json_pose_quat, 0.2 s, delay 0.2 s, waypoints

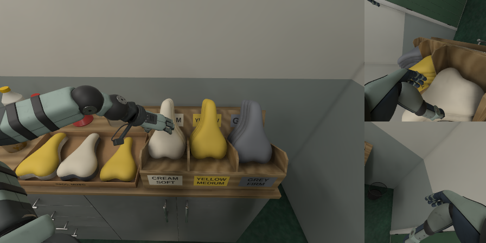R 446 -410 1341, 1 -1 -100, 91 -42 1, 81, tips 13 -10 103, 18 89 104, 3 90 105, -11 90 102. L 496 281 1123, 45 19 -87, -37 93 1, 71, tips 12 2 105, 18 -81 105, 3 -81 105, -10 -82 102. Base. Head 23 41. Camera 131 34 1547, 69 29 -66, 39 -92 0
{"right": {"position": [0.446, -0.410, 1.341], "rotation": [0.006, 0.842, 0.540, 0.000], "gripper": 0.081, "thumb": [0.013, -0.010, 0.103], "index": [0.018, 0.089, 0.104], "middle": [0.003, 0.090, 0.105], "ring": [-0.011, 0.090, 0.102]}, "left": {"position": [0.496, 0.281, 1.123], "rotation": [0.248, -0.183, 0.950, 0.053], "gripper": 0.071, "thumb": [0.012, 0.002, 0.105], "index": [0.018, -0.081, 0.105], "middle": [0.003, -0.081, 0.105], "ring": [-0.010, -0.082, 0.102]}, "base": [0.000, 0.000, 0.000], "head": [0.400, 0.716]}

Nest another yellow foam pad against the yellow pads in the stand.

{"right": {"position": [0.446, -0.411, 1.341], "rotation": [0.005, 0.841, 0.541, 0.000]}, "left": {"position": [0.466, 0.377, 1.100], "rotation": [0.185, -0.189, 0.964, 0.042], "thumb": [0.012, 0.003, 0.105]}}
